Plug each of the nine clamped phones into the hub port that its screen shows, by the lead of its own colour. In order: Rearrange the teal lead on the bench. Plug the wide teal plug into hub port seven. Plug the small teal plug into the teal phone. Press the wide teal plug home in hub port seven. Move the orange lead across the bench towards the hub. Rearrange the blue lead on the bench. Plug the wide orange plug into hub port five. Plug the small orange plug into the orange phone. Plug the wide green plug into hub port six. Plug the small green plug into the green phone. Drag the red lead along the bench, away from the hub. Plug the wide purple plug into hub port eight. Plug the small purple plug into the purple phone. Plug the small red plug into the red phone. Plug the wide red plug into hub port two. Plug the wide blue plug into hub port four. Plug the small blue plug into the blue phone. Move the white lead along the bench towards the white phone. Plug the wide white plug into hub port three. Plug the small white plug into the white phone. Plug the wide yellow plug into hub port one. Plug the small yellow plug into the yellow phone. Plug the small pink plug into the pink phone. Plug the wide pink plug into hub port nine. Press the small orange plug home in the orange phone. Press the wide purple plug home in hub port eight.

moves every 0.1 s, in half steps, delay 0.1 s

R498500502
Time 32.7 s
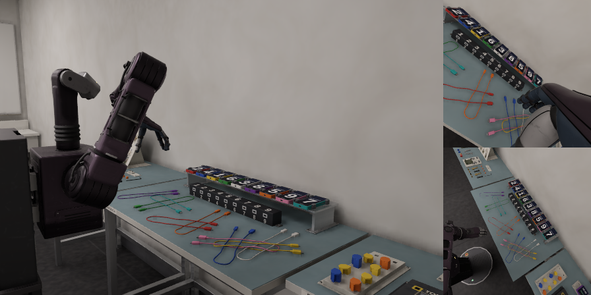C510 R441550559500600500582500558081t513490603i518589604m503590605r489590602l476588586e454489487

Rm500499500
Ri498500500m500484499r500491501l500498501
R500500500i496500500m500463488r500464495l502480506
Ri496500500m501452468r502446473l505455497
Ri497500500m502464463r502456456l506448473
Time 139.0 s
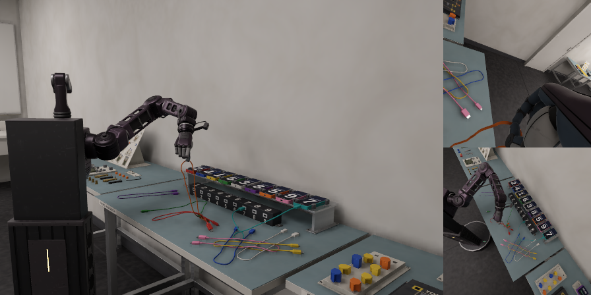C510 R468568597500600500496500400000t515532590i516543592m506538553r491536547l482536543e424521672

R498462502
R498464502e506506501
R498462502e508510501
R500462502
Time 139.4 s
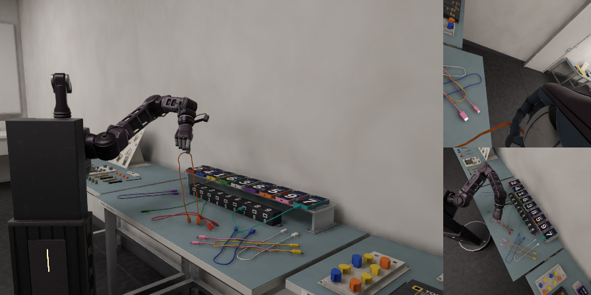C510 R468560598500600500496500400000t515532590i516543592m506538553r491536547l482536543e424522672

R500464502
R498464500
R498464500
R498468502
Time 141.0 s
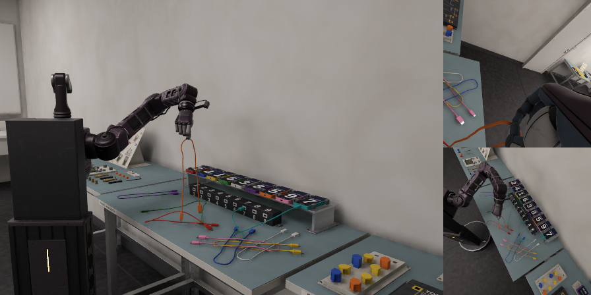C510 R469548598500600500496500400000t515532590i516543592m506538553r491536547l482536543e424519671

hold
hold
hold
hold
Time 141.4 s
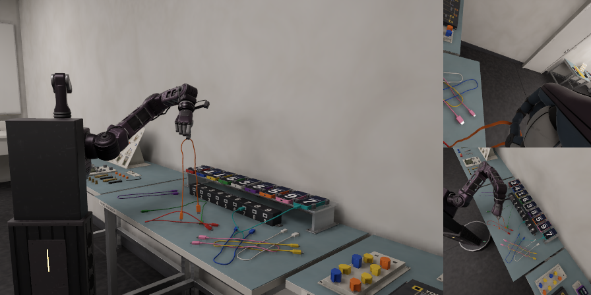C510 R469548598500600500496500400000t515532590i516543592m506538553r491536547l482536543e424519671

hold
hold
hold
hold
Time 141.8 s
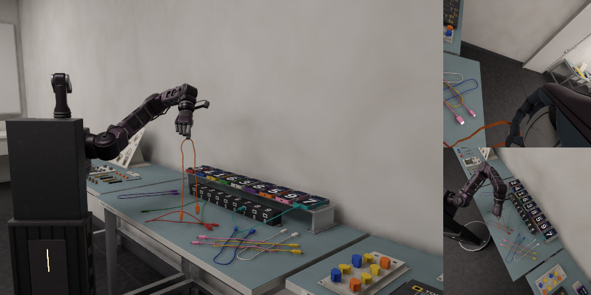C510 R469548598500600500496500400000t515532590i516543592m506538553r491536547l482536543e424519671

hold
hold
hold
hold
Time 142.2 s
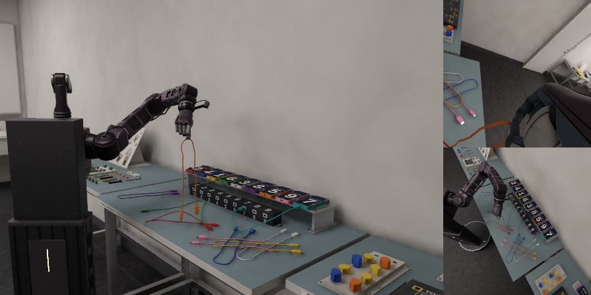C510 R469548598500600500496500400000t515532590i516543592m506538553r491536547l482536543e424519671

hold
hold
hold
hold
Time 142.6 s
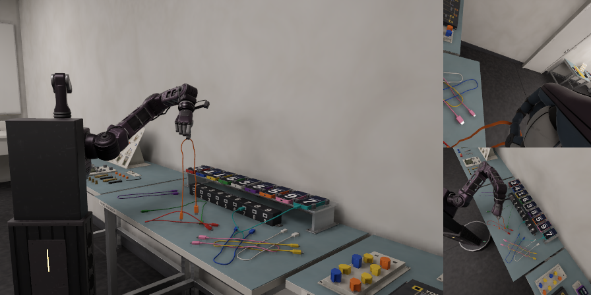C510 R469548598500600500496500400000t515532590i516543592m506538553r491536547l482536543e424519671

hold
R500492484
R502484466e513480473
R504480452
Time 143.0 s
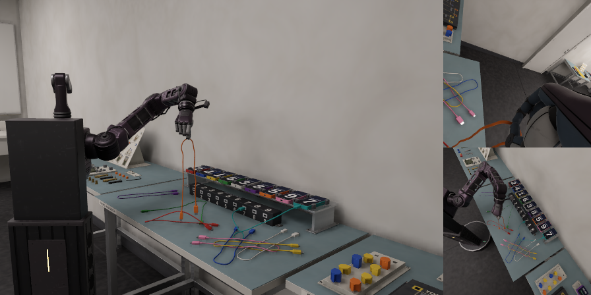C510 R469547596500600500496500400000t515532590i516543592m506538553r491536547l482536543e425517668

R502478448
R504478450
R504482454
R503484462
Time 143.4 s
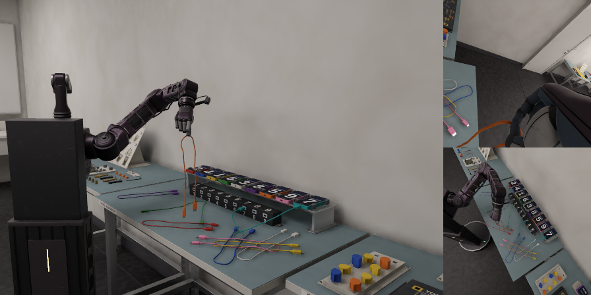C510 R471543586500600500496500400000t515532590i516543592m506538553r491536547l482536543e430513660

R499486472
R498492486e504490486
hold
hold
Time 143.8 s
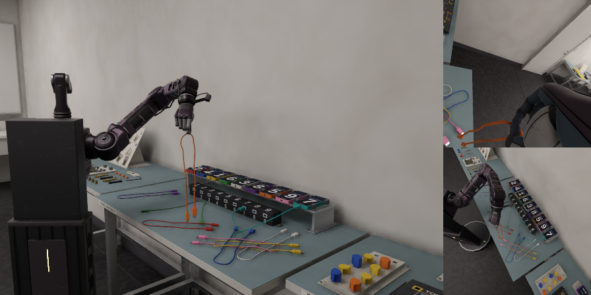C510 R471541580500600500496500400000t515532590i516543592m506538553r491536547l482536543e431511657

hold
hold
R498498500
hold
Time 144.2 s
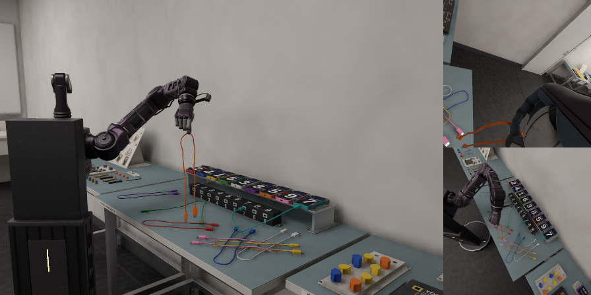C510 R471541581500600500496500400000t515532590i516543592m506538553r491536547l482536543e431511657

hold
hold
hold
hold
